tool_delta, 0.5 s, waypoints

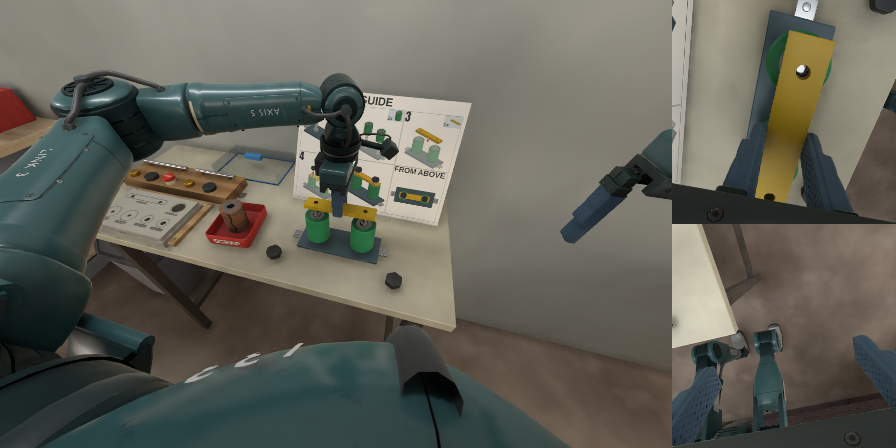R 351 214 177, 0 100 -1, 96 0 -27, 110. L 9 333 375, 1 100 0, -26 0 -96, 29. Base. Head 16 46. Camera 461, 0 72 69, 100 0 0

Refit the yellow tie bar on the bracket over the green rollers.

R500500500 L500500505501500500471 B500500500 E500500
